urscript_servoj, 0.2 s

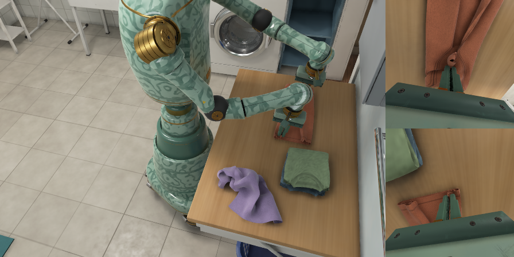R joints 36 -3 -21 72 137 141 57, 475 -118 823, -15 0 -99, -99 0 15, 5. L joints 60 6 -56 50 90 -117 -18, 532 112 843, -17 0 -98, -98 1 17, 3. Torso joints 374. Base. Camera 438 -1022 1790, -24 64 -73, 96 28 -6
servoj([0.6231, -0.0448, -0.3613, 1.2647, 2.3848, 2.4656, 0.9966]) # right
rq_move(244) # right
servoj([1.0470, 0.1128, -0.9704, 0.8684, 1.5662, -2.0345, -0.3093]) # left
rq_move(247) # left
set_torso([0.374])
set_base([0.000, 0.000, 0.0000])

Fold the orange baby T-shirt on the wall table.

servoj([0.6229, -0.0446, -0.3623, 1.2654, 2.3842, 2.4661, 0.9966]) # right
rq_move(241) # right
servoj([1.0286, 0.1303, -0.9718, 0.9089, 1.5529, -2.0174, -0.3040]) # left
rq_move(255) # left
